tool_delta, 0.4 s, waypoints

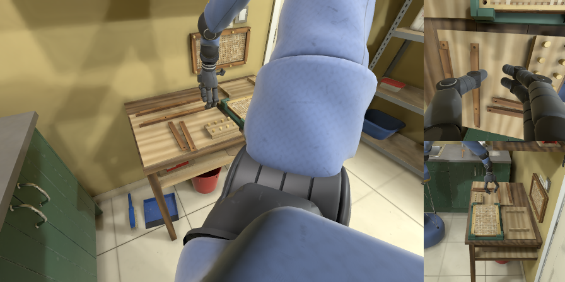R -25 481 823, -6 99 13, 44 15 -88, 29, tips 0 -26 177, 15 26 178, -15 25 178. Base. Head -63 42. Camera 583, 0 67 74, 100 0 0

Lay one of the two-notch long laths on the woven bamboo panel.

R371433528484500500501t500500500i500500500m500500500 B500500500
